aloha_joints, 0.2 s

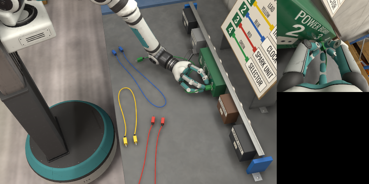R joints 28 82 74 -137 66 -105, 646 -493 57, 38 -92 -11, -92 -38 -1, 25, tips 0 -20 146, 19 -7 147, 12 16 147, -12 17 147, -19 -6 146. Torso joints 822. Base. Camera 135 -1071 1016, 21 56 -80, 90 -43 -7
[0.493, 1.432, 1.292, -2.385, 1.149, -1.840, 0.16, 0.000, -0.020, 0.146, 0.019, -0.007, 0.147, 0.012, 0.016, 0.147, -0.012, 0.017, 0.147, -0.019, -0.006, 0.146, 0.822, 0.000, 0.000, 0.000]

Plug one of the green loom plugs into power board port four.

[0.479, 1.420, 1.324, -2.375, 1.167, -1.830, 0.16, 0.000, -0.020, 0.146, 0.020, -0.006, 0.147, 0.012, 0.017, 0.147, -0.011, 0.018, 0.148, -0.019, -0.006, 0.146, 0.822, 0.000, 0.000, 0.000]
